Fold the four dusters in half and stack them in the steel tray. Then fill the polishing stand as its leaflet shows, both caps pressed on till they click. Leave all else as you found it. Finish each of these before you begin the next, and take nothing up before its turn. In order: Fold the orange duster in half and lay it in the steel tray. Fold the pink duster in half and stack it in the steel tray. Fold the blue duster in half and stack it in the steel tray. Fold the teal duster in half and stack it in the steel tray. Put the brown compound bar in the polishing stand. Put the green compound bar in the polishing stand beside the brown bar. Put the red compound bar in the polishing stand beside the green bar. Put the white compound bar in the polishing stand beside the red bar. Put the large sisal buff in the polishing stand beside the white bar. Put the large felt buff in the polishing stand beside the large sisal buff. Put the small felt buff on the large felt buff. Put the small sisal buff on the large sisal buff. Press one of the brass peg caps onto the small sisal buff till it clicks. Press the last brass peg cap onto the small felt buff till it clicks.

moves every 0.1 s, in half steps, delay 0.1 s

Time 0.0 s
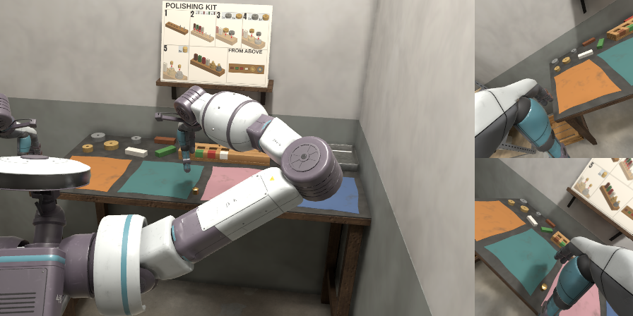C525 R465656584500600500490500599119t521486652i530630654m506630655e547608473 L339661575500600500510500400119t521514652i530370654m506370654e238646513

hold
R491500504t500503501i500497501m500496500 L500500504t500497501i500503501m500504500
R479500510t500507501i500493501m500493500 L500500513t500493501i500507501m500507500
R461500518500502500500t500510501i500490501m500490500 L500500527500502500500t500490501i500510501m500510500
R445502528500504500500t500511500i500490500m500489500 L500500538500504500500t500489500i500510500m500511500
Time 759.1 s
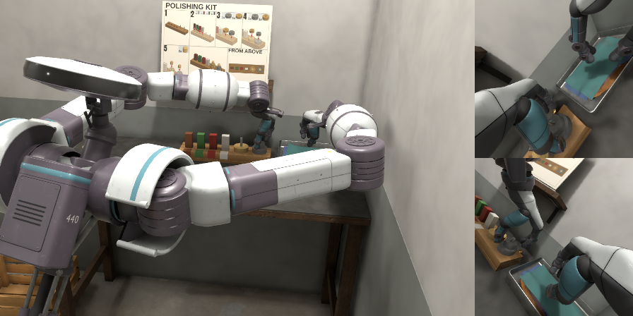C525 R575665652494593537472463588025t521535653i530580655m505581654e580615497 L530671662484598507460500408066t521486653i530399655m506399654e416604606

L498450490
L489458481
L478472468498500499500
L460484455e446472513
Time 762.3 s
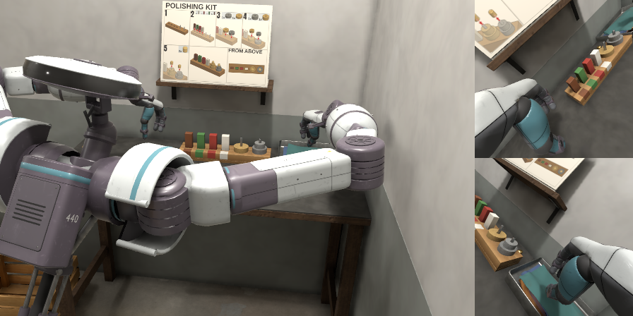C525 R575664651494593537472462588025t521535653i530580655m505581654e580614497 L421662655494600503456500410066t521486653i530399655m506399654e303601596

L427510514
L427512514498502499500
L428508517
L426512516499500497500e453518460
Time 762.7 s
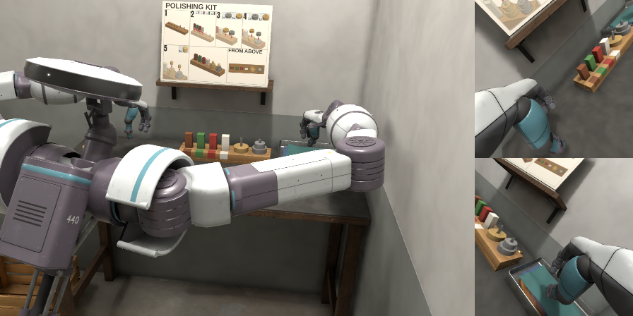C525 R575664652494593537472462588025t521535653i530580655m505581654e581615497 L406664659495600502456499410066t521486653i530399655m506399654e291606588

L428512517e454514458
L428514517
L429516515498500499500
L431514516
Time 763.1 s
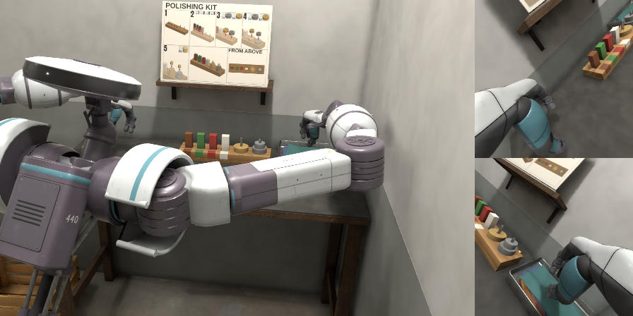C525 R575664651494593537472463588025t521535653i530580655m505581654e580615497 L390666662496600502456500410066t521486653i530399655m506399654e282610580

L430514518
L432516519499500497500
L433516517
L435518518
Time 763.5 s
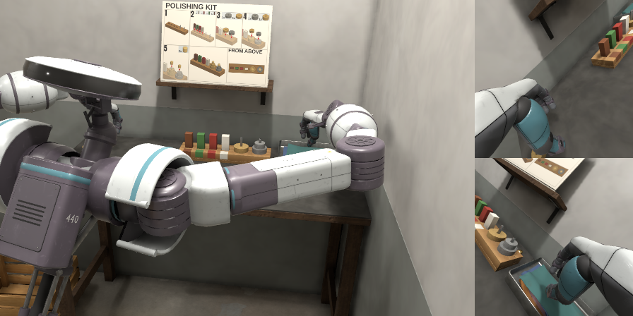C525 R575664651494593537472462588025t521535653i530580655m505581654e580615497 L375670666498600501455500410066t521486653i530399655m506399654e274615572

L436520519498500499500e478510473
L435526521e481508477
L439530523501500498500e483510480
L444532521501500498500e487512482
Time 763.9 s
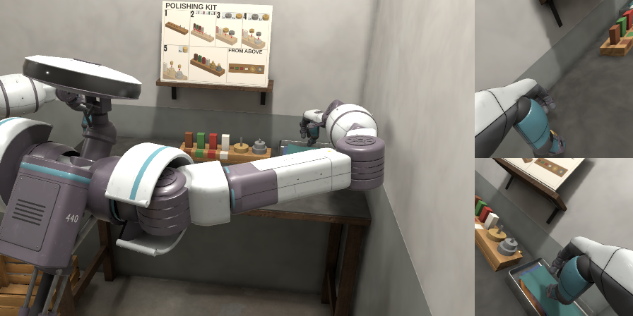C525 R575664651494593537472462588025t521535653i530580655m505581654e580614497 L361675671498600500455499411066t521486653i530399655m506399654e270617566

L454528519e492508489
L465522516
L477516510
L488508505500500500500
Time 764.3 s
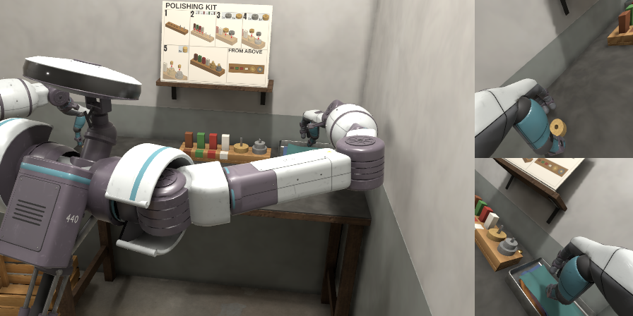C525 R575664651494593537472463588025t521535653i530580655m505581654e580614497 L352680674499600500455500411066t521486653i530399655m506399654e268619563

hold
L500500500
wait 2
L500504500
L500506500
L500508500
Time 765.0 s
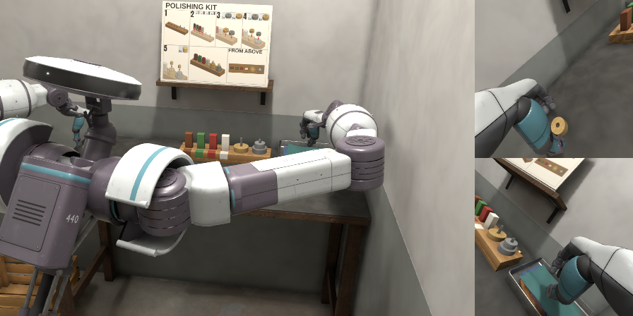C525 R575664651494593537472463588025t521535653i530580655m505581654e580614497 L351681675499600500455500411066t521486653i530399655m506399654e267620563

L500510500
L499512502
L499512502
L500512500
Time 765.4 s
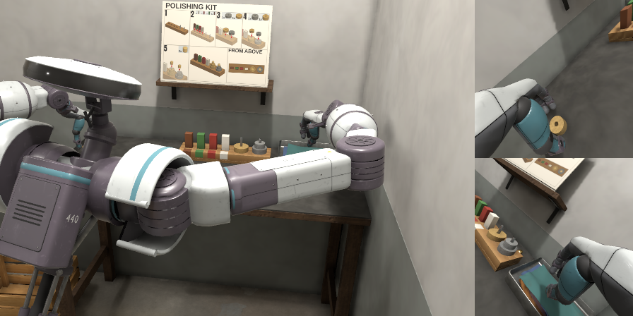C525 R575664651494593537472463588025t521535653i530580655m505581654e580614497 L351683675499600500455500411066t521486653i530399655m506399654e268620563

L500512500
L500512500
L499512502
L499510502
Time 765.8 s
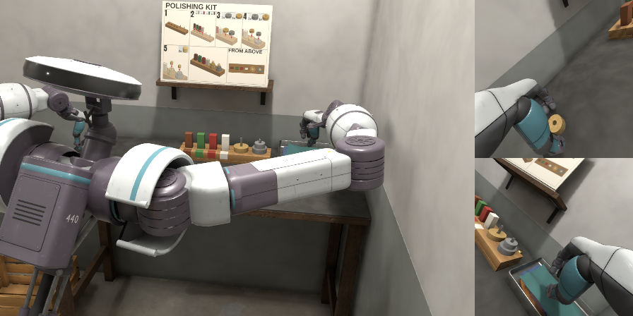C525 R575664651494593537472463588025t521535653i530580655m505581654e580614497 L351686675499600500455500411066t521486653i530399655m506399654e268620563

L499508502
L498508499
L498506499
hold
